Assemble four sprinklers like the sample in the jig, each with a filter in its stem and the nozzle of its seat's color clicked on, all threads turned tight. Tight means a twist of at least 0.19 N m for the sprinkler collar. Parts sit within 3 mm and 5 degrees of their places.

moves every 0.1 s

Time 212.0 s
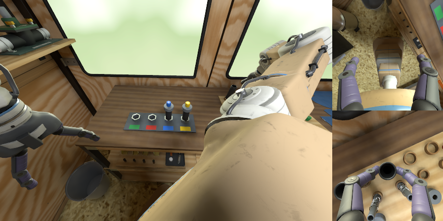C545 R640605409524588541586500449030t500476646i500523646e597526332 L437572279500600500562500579126t500575646i500426647e428494224 E448545

R500466498i500478492
R500453498
R497445497
R491446496500499500500
R482449494500497500500
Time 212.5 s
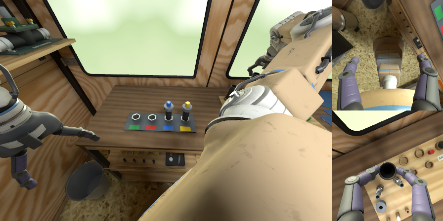C545 R638580409524588541587499450030t500476646i500523646e595515329 L437572279500600500562500579126t500575646i500426647e428494224 E448545

R470454491500494501500
R460463488500492501500
R454473487500491501500
R449481486499490501500
R446488485499490501500e502488482
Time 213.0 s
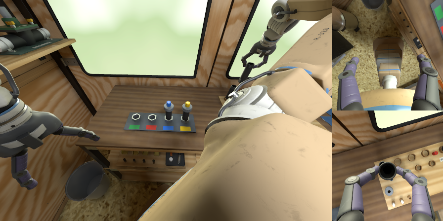C545 R615565403518588544593499464030t500476646i500523646e594499318 L437572279500600500562500579126t500575646i500426647e428494224 E448545

R445493485500490501500
R447496485500490501500
R446498485499489501500
R444500485499489501500e502501498
R444500485499489501500e504506502
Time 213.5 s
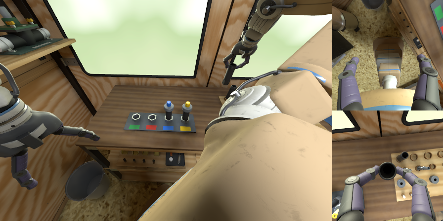C545 R587564397510588547598499481030t500476646i500523646e595496311 L437572279500600500562500579126t500575646i500426647e428494224 E448545

R445500485500489501500
R446499485500490501500
R445499485499490501500
R444499485499489501500
R445500486499489501500
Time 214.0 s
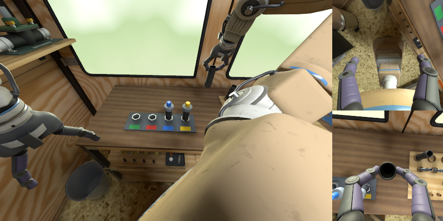C545 R559564390501588547600499500030t500476646i500523646e592494314 L438572279500600500562500579126t500575646i500426647e428494224 E448545

R445499486500490501500
R444499485500490501500
R445499484500489501500
R447499483499489501500
R446499482499489501500e477498521
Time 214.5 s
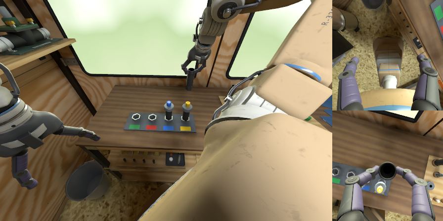C545 R530564382493588547598498518030t500476646i500523646e582489322 L438572279500600500562500579126t500575646i500426647e428494224 E448545

R446498482499489502500
R448499482500490502500e472497518
R447498480500490501500e468496517
R447498478500489501500e466498517
R449498477500489501500e465499515
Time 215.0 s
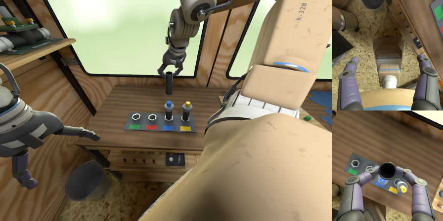C545 R502564372484588544593499536030t500476646i500523646e566487330 L438572279500600500562500579126t500575646i500426647e429494224 E448545

R452504477500490501500e465504518
R454514477499491501500e462509520
R462527481499492501500e463515522
R472539485500494501500e466520522
R483547490500496501500e471528525
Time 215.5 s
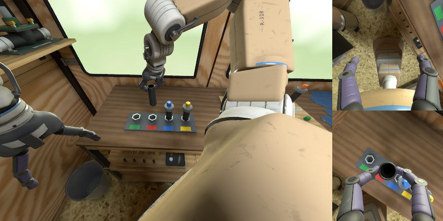C545 R482578363478588541588499548030t500476646i500523646e547491340 L438572279500600500562500579126t500575646i500426647e429494224 E448545

R491550494500497501500e476530523
R497545497e481526517
R500533498e486519511
R501520498e492513507
R501507499e497507504
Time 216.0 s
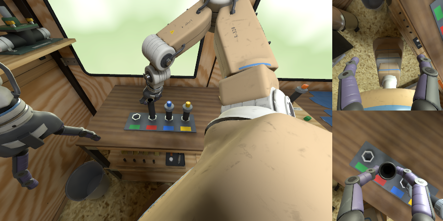C545 R481596362477588541587500549030t500476646i500523646e538502348 L438572279500600500562500579126t500575646i500426647e429494224 E448545

hold
hold
hold
R500501498500497500500
R500503498500493500500
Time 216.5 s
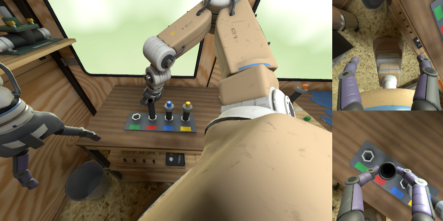C545 R480597362476588540586500552030t500476646i500523646e538503348 L438572279500600500562500579126t500575646i500426647e429494224 E448545

R501506498500491500500
R501507499500491501500
R500510498
R500513498500498500500
R500514498500499500500
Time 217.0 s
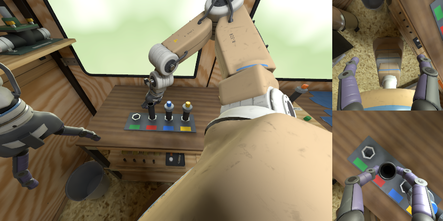C545 R480603362472588537580500560030t500476646i500523646e541508351 L438572279500600500562500579126t500575646i500426647e429494224 E448545

R501514499
R501508499
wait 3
Rt500512496i500484495
R500498499t500504499i500494499
R500497498t500499500i500501500
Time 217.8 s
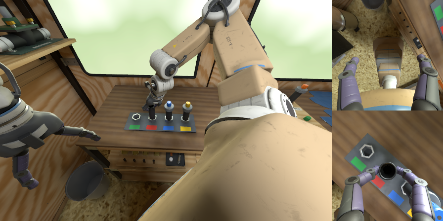C545 R480606362471588537580501560031t500476646i500523646e540510352 L438572279500600500562500579126t500575646i500426647e429494224 E448545

R500495498t500497500i500503500
R500487498t500495500i500504500
R502478500t500494500i500506500
R511469503500503499500t500496500i500504500
R523466508500506499500
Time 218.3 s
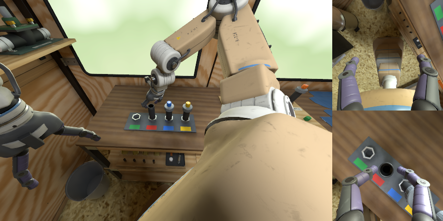C545 R482599363472588537580501559044t500469646i500529647e544506350 L438572279500600500562500579126t500575646i500426647e429494224 E448545

R537475513500510499500e541501497
R547489517499512499500
R551496518499513499500
R554497516500514499500e545516493
R554498514500514499500e542512488
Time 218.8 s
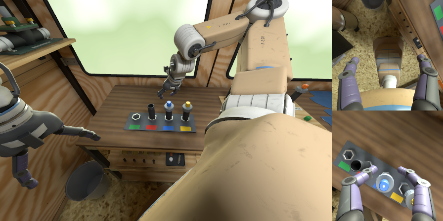C545 R505592371480589541591502542045t500469646i500530647e569512348 L438572279500600500562500579126t500575646i500426647e428494224 E448545

R555497513500514498500e542511485
R554498511500513498500e536511483
R552499509500513498500e532496477
R554499508499513499500e528480468
R558497508499514499500
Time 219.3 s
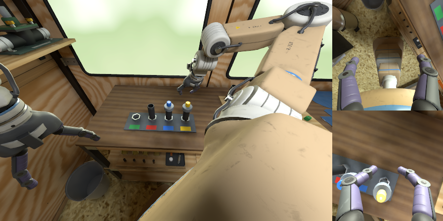C545 R532592378490590543598501520045t500469646i500530647e588512336 L438572279500600500562500579126t500575646i500426647e428494224 E448545

R557497507499514499500
R556498507499514499500
R556498507499513499500
R555498506499513499500
R555498504499513499500
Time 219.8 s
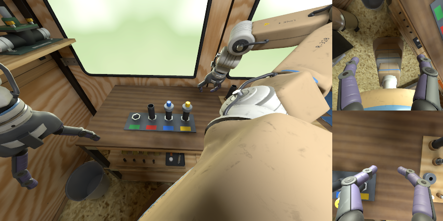C545 R562592382501591542600501496045t500469646i500530647e598507320 L438572279500600500562500579126t500575646i500426647e428494224 E448545

R554497504500513499500
R555497504500513500500
R556497504499514500500
R555498504499513500500
R554498504499513499500
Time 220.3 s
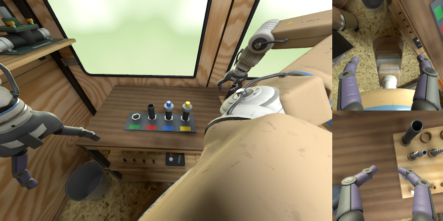C545 R590592385510592539596501474045t500469646i500530647e603506311 L437572279500600500562500579126t500575646i500426647e428494224 E448545

R555497504500513499500
R556497504500513499500
R555498504500513500500
R555498504499513500500
R555498504499513500500
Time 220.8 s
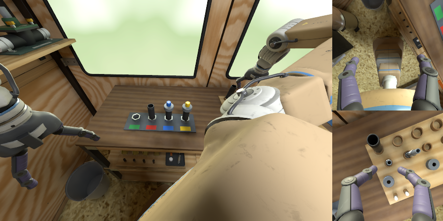C545 R619591388518592534588501452045t500469646i500530647e603507311 L437572279500600500562500579126t500575646i500426647e428494224 E448545

R555498504499514499500
R551504504500513499500
R544512504500511499500
R529518502500507500500
R513519500
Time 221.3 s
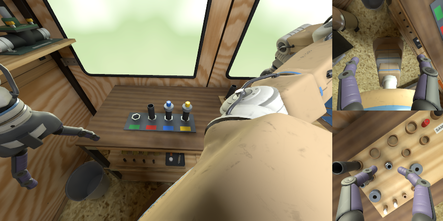C545 R643596390524593528576500436045t500469646i500530647e601515321 L437572279500600500562500579126t500575646i500426647e428494224 E448545

R503513499
hold
hold
hold
R499506498501500499500t500505500i500495500
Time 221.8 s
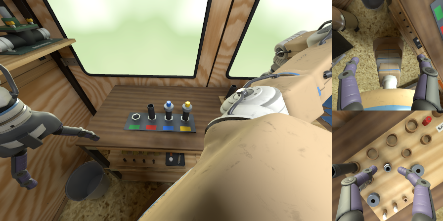C545 R644600390524593528576500435045t500469646i500530647e602517322 L437572279500600500562500579126t500575646i500426647e428494224 E448545

R499514497
R499516497t500505500i500495500
R500514498t500505500i500495500
R500508498t500505500i500495500
Rt500504499i500494499
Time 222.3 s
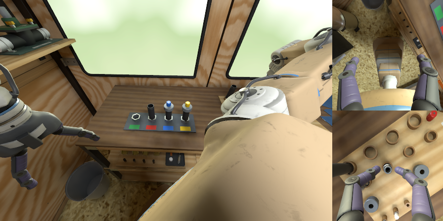C545 R644607389525592529576500435029t500477646i500523647e603521322 L437572279500600500562500579126t500575646i500426647e428494224 E448545

Rt500501500i500499500
Rt500505499i500492498
Rt500504501i500496501
hold
Rt500504501i500497501
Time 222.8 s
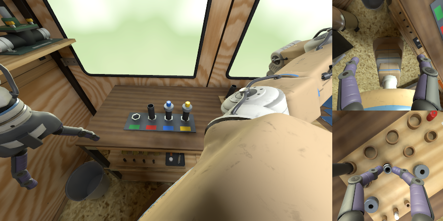C545 R644607389525592529576500435018t500482646i500517647e603521322 L437572279500600500562500579126t500575646i500426647e428494224 E448545

Rt500505500i500495500
Rt500506500i500494500
Rt500503499i500496499
Rt500506497i500489495
Rt500511495i500483492
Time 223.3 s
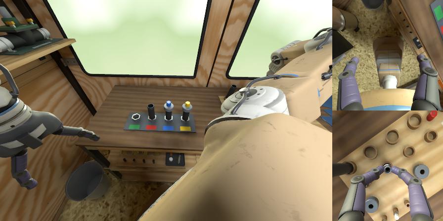C545 R644607389525592529576500435012t500485647i500514647e603521322 L437572279500600500562500579126t500575646i500426647e428494224 E448545

R499496499t500512494i500482491
R499486499t500513494i500483492
R500473498i500483493
R500458498
R498449498
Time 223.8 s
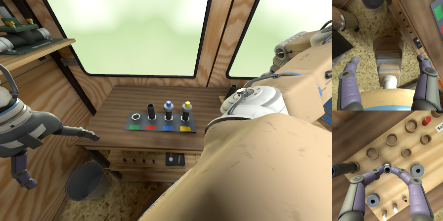C545 R644597389525592529576500435010t500486646i500513646e602515320 L437572279500600500562500579126t500575646i500426647e428494224 E448545

R493444497500499500500e490475497
R486445497500497500500
R474452495500494501500
R463458494500491501500
R454469493500489501500
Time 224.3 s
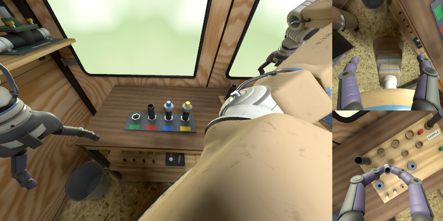C545 R633572388523592531581500442010t500486646i500513646e597500314 L437572279500600500562500579126t500575646i500426647e428494224 E448545

R449478492499487500500
R445487492499486501500e498488485
R443492492499486501500e505499488
R443496492500486501500e510509493
R443498492500486501500e507508498
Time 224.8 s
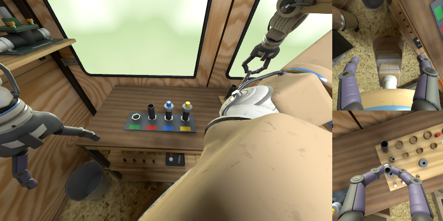C545 R605565385516592536593499462010t500486646i500513646e598495305 L437572279500600500562500579126t500575646i500426647e428494224 E448545

R443499492499486501500
R442499492499486501500
R441500492499485501500
R443500492500485502500
R442499492500485502500
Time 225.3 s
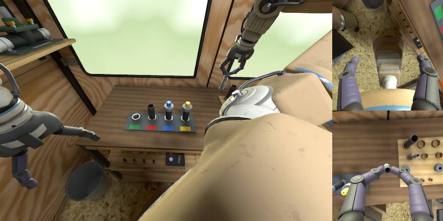C545 R576565382506592538599499487010t500486646i500513646e596494307 L437572279500600500562500579126t500575646i500426647e428494224 E448545

R443499492499486501500
R442500492499486501500
R442500492500486501500
R443499491500486501500
R443499490500485501500e483502527
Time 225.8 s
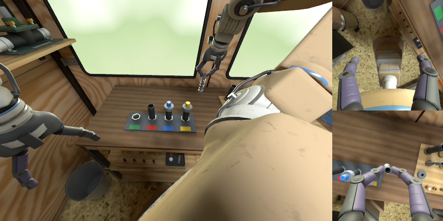C545 R546565378497593538599498511010t500486646i500513646e588491316 L438572279500600500562500579126t500575646i500426647e428494224 E448545

R443499490500485501500e480503528
R444499490500486502500
R443499488499486501500
R443498486499486501500e467492518
R445498485500486501500e468496518
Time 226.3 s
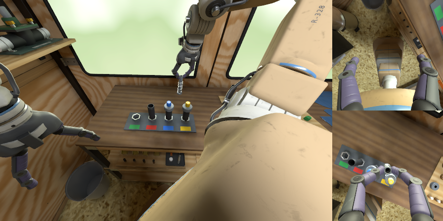C545 R516566373488593535593498536010t500486646i500513646e574488327 L438572279500600500562500579126t500575646i500426647e428494224 E448545

R444498485500486502500e467499518
R444498484500485501500e464502520
R445500484500486501500e463504519
R449505485500487501500e464507518
R455511486499488501500e466510518
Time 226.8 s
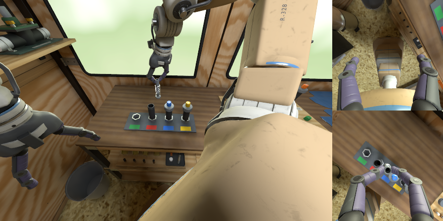C545 R488567365480593531582498557010t500486646i500513646e555488336 L438572279500600500562500579126t500575646i500426647e429494224 E448545

R470517491500492501500e476514518
R487519496e489514514
R497513498500499502500e497510508
hold
R501498498
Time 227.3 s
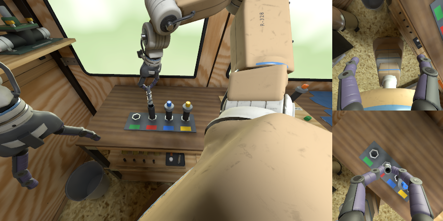C545 R480574363476593529577500563010t500486646i500513646e548493341 L438572279500600500562500579126t500575646i500426647e429494224 E448545

hold
R501499499
R501506497
R502512495501500499500
R502514496
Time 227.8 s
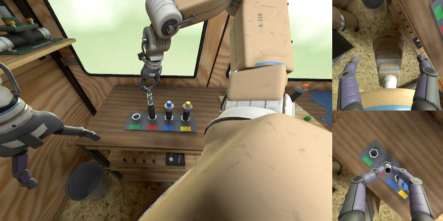C545 R480577363477593529577499563010t500486646i500513646e548493341 L438572279500600500562500579126t500575646i500426647e429494224 E448545

R501515497
R501523498
R501531499
R500535499
R500535498500500501500
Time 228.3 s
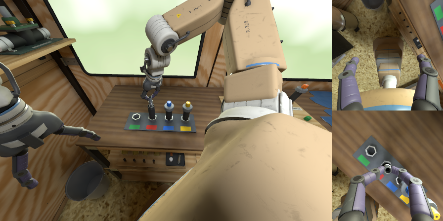C545 R481591362477593530578499563010t500486646i500513646e543499346 L438572279500600500562500579126t500575646i500426647e429494224 E448545

R501528498
R501517498
R501507498
hold
hold
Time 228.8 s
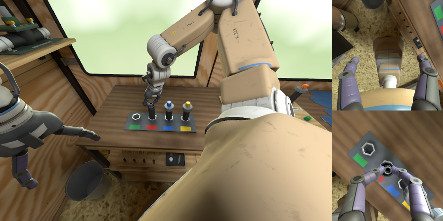C545 R481600362477593530577499563010t500486646i500513646e541503348 L438572279500600500562500579126t500575646i500426647e429494224 E448545

hold
Rt500506498i500491496
R500498499t500500501i500499500
Rt500498500i500502500
R500498498t500496499i500504500
Rt500489499i500511500
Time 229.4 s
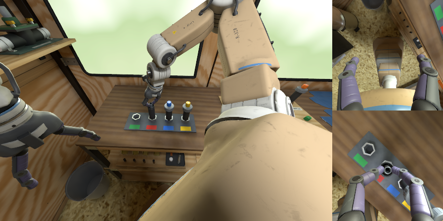C545 R481600362477593530577499563015t500484645i500515646e541503348 L438572279500600500562500579126t500575646i500426647e429494224 E448545

Rt500474500i500526500
Rt500468500i500535499
Rt500480500i500533498
Rt500493500i500512499
R500498499i500499500
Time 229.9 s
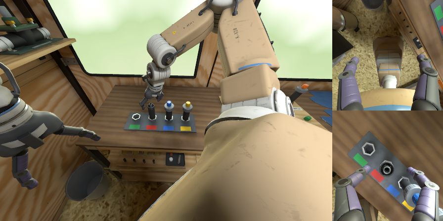C545 R481600362477593530577499563080t500454646i500551645e541503348 L438572279500600500562500579126t500575646i500426647e429494224 E448545

Ri500494501
R500497499
R501492499
R501483498e505496498
R509475499500502499500e514493496
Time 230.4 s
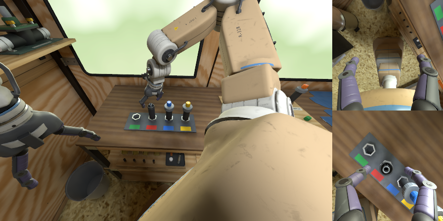C545 R481595362477593530578499563075t500454646i500545646e542502348 L438572279500600500562500579126t500575646i500426647e429494224 E448545

R523470501499505499500
R538475504497509498500
R549485505496511497500
R553493504496512497500
R555497503497513497500e542513495
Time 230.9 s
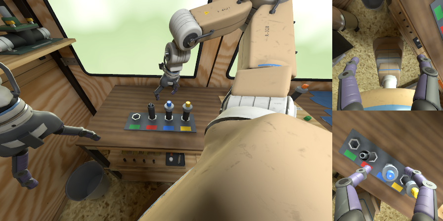C545 R503587365484595528587500549074t500454646i500545646e562503345 L438572279500600500562500579126t500575646i500426647e429494224 E448545

R555498502496513497500e540508489
R555497501496512497500e538502482
R556497499496512497500e537498477
R556497498496513497500e533491471
R556497498496513497500e529488467
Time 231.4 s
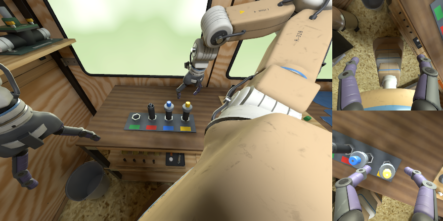C545 R531587365493597523596500529074t500454646i500545646e584505335 L438572279500600500562500579126t500575646i500426647e428494224 E448545

R558497497496513498500e528493466
R557497496495512498500
R557497496495512498500
R556497496496513498500
R555497495496512499500
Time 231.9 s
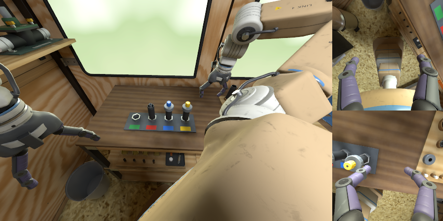C545 R561586364499599516600500507074t500454646i500545646e597502317 L438572279500600500562500579126t500575646i500426647e428494224 E448545

R556497494496512499500
R554497494496512499500
R555497494496512499500
R554497494496512500500
R556497493496512500500
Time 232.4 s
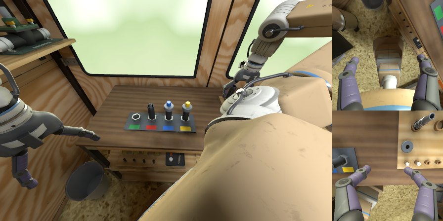C545 R589586361500600508599501486074t500454646i500545646e602501305 L437572279500600500562500579126t500575646i500426647e428494224 E448545

R554497493496512500500
R553497493496511500500
R552497493496511500500
R546498494497510499500
R535498495497508499500
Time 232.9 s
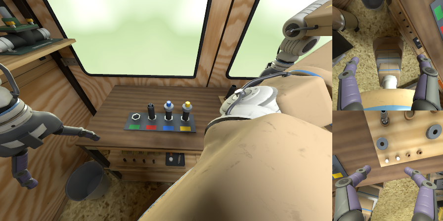C545 R615585358500600501595500467074t500454646i500545646e602501305 L437572279500600500562500579126t500575646i500426647e428494224 E448545

R521498496
hold
hold
hold
R500498499500501500500
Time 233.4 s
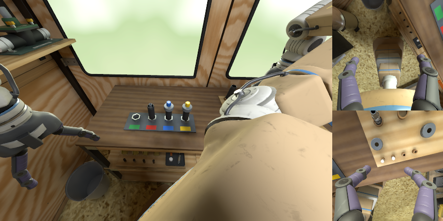C545 R618585358500600500594500466074t500454646i500545646e601501306 L437572279500600500562500579126t500575646i500426647e428494224 E448545

hold
B495496500
B486490500
B477482500
B469476500
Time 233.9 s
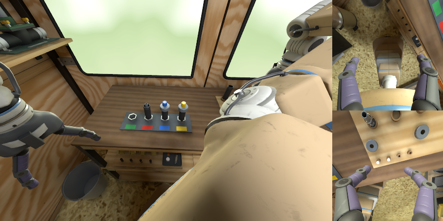C545 R620585358501600500594499465074t500454646i500545646e600501307 L438572279500600500562500579126t500575646i500426647e427494224 E448545

R502500499 B464472501
B461470501
B461470500
B465473500
B471478500
